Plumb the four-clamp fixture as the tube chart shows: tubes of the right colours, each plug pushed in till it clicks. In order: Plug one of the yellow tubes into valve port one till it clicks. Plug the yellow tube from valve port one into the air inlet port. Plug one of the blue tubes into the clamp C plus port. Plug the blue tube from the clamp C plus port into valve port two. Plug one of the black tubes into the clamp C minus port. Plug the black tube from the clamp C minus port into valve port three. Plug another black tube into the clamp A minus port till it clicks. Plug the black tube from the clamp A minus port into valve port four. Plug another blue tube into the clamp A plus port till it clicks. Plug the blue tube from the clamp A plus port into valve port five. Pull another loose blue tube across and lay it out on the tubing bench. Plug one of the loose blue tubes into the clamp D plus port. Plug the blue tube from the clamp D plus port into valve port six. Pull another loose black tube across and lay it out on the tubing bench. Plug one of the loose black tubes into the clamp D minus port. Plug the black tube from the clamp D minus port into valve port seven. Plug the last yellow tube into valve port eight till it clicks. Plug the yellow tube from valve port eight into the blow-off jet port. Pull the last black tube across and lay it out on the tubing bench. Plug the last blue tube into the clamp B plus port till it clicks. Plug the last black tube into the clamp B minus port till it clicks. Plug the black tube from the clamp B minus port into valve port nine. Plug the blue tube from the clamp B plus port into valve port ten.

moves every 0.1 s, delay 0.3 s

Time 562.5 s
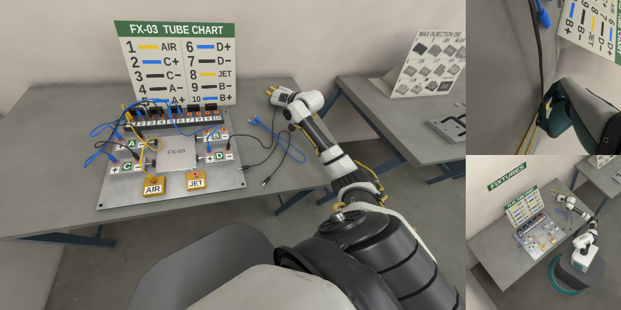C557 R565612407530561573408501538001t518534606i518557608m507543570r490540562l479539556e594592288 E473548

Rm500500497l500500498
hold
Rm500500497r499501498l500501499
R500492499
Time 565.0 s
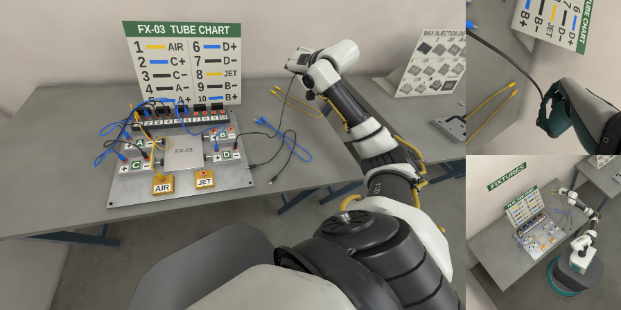C557 R571576405540561568414500551002t517534606i518557608m507545563r490543556l478542550e602572293 E473548

B515555500
B516560500
B517563500
B518565500
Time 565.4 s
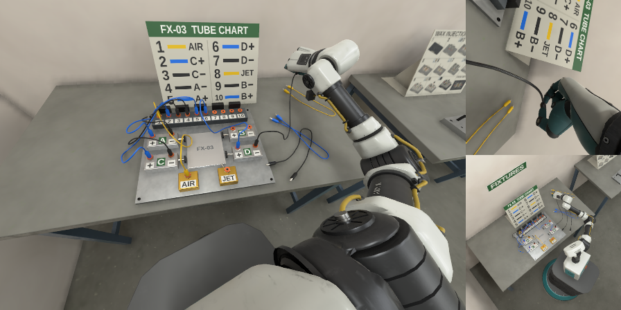C557 R571576405540561568414500551002t517534606i518557608m507545563r490543556l478542550e599572292 E473548

B518567500
B519569500
B519569500
B519570500
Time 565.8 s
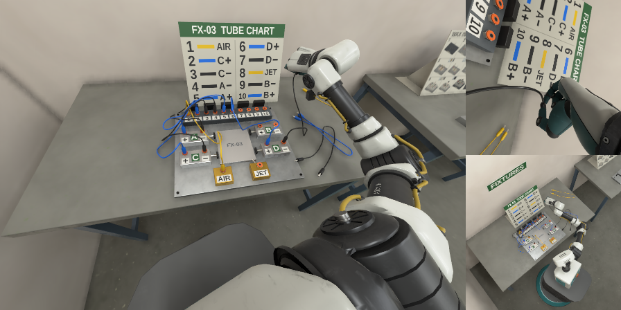C557 R571576405540561568414500551002t517534606i518557608m507545563r490543556l478542550e603572293 E473548

B518568500
B518567500
B517565500
B517562500
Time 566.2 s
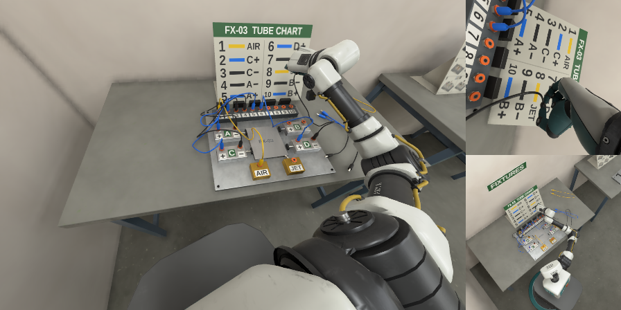C557 R572576405540561568414500551002t517534606i518557608m507545563r490543556l478542550e599572292 E473548

B516559500
B515555500
B513550500
B512544500
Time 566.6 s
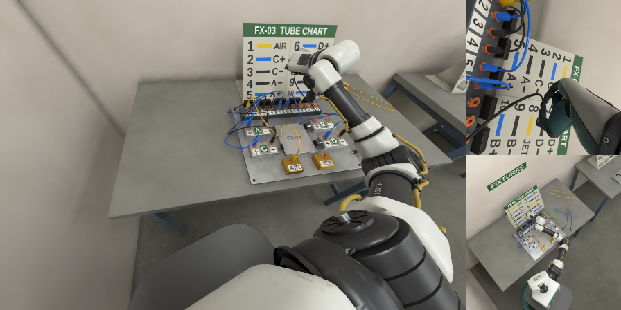C557 R572576405540561568414500551002t517534606i518557608m507545563r490543556l478542550e603572293 E473548

B510538500
B509533500
B507526500
B505520500
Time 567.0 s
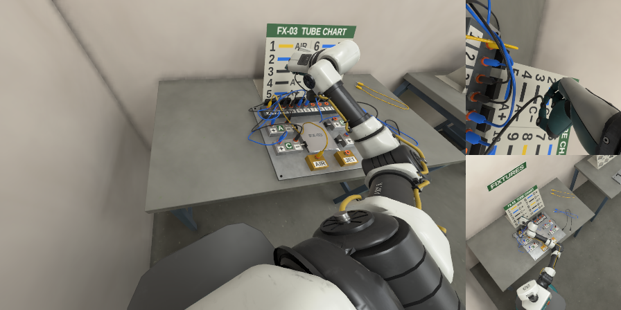C557 R572576406540561568414501551002t517534606i518557608m507545563r490543556l478542550e602572292 E473548

B504513500
hold
hold
hold
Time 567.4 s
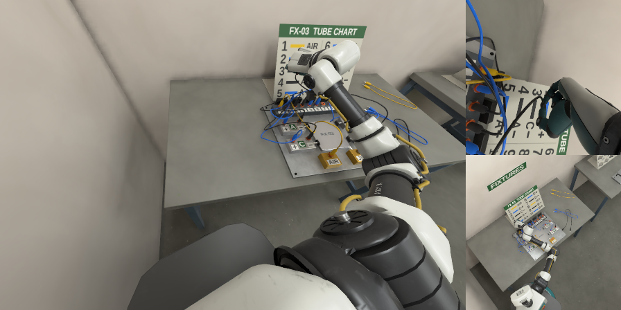C557 R572576405540561568414501551002t517534606i518557608m507545563r490543556l478542550e603572293 E473548

hold
hold
hold
hold
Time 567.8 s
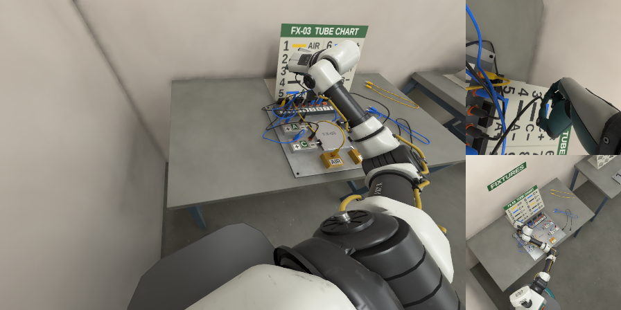C557 R572577405540561568414500551002t517534606i518557608m507545563r490543556l478542550e603572293 E473548

hold
R508492497500506500500
R517486495500512500500
R527486492500519500500
